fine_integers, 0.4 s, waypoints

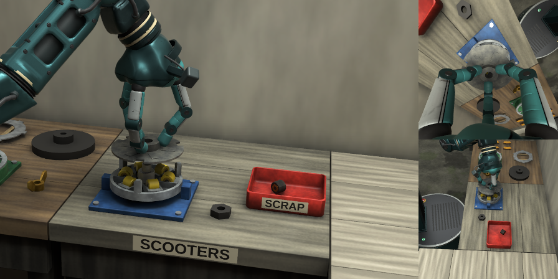R 347 -408 99, 0 0 -100, -14 99 0, 29, tips 0 -22 151, 21 12 151, -20 11 151. Base. Camera -639 -407 489, 93 -9 -37, -8 -100 5
34724,-40848,9878,-2147,31295,-58,2945,0,-2208,15062,2101,1213,15118,-1969,1137,15083,0,0,0

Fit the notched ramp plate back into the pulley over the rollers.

34754,-40764,9651,-2013,31412,-15,1469,0,-669,14297,-188,-281,13773,72,-108,13890,-14,0,-2
